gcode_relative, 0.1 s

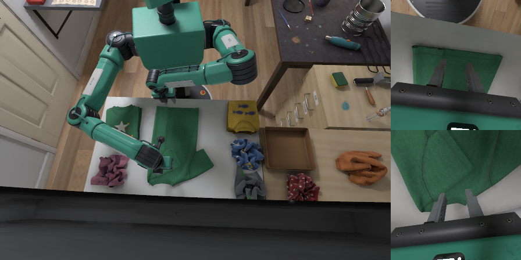R 673 -100 89, 3 16 -99, 18 97 16, 36. L 323 -49 89, -4 18 -98, 19 97 17, 36. Base. Camera 857 22 970, -37 4 -93, 14 99 -1

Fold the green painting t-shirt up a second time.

T1 G91 G1 X-2.7 Y17.9 Z-0.9 A-1.0 B0.3 C0.0 S36.1
T2 G91 G1 X1.8 Y12.9 Z-1.2 A-1.1 B-0.3 C-0.1 S36.2
